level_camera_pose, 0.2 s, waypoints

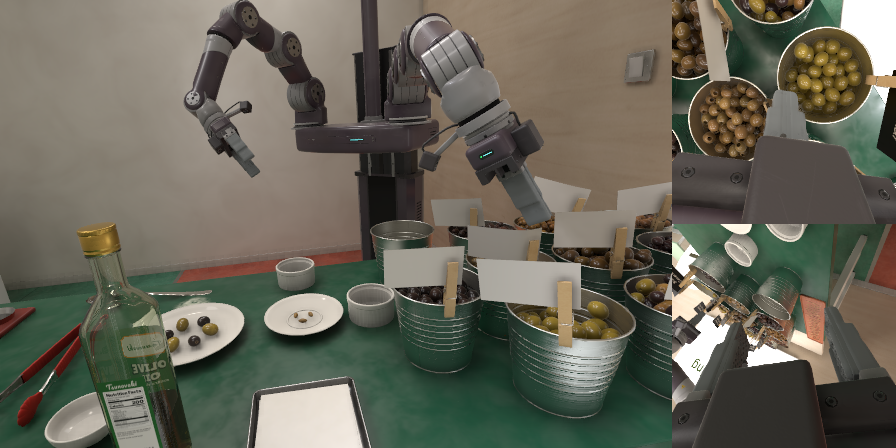R -222 106 919, 60 68 -42, -7 57 82, 72. L 257 146 471, 47 87 -16, -57 17 -80, 0. Camera 376, -2 29 96, 100 7 0
R444527480560568458493557582072 L564537368547587484443517420000

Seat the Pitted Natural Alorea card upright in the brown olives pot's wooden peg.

L565537368548586484443517420000
